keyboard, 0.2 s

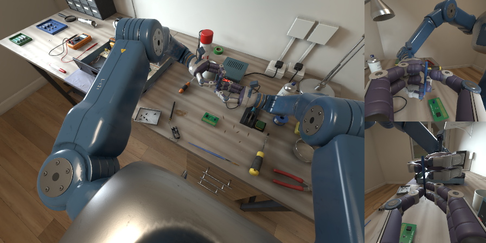R 147 468 433, -93 0 36, 36 0 93, 0, tips 0 -9 145, 12 8 147, -12 8 147. L 142 424 433, 68 5 -73, -73 0 -68, 13, tips 0 16 130, 12 -14 130, -12 -14 130. Camera 607, -1 86 52, 100 1 0

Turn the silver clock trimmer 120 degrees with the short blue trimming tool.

L> x12 thumb 0 -7 0 index 0 5 0 middle 0 5 0
